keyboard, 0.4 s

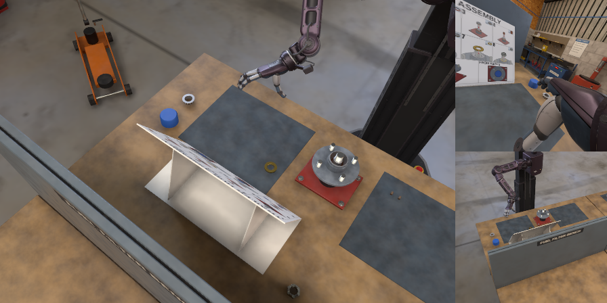R 109 869 780, -24 89 -40, -97 -26 1, 81, tips 13 -31 89, 18 110 90, 4 111 90, -10 110 88, -26 105 70. Base. Camera 974, 0 84 55, 100 0 0

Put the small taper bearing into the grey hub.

> a57 f20 w59 k4 e14 l6
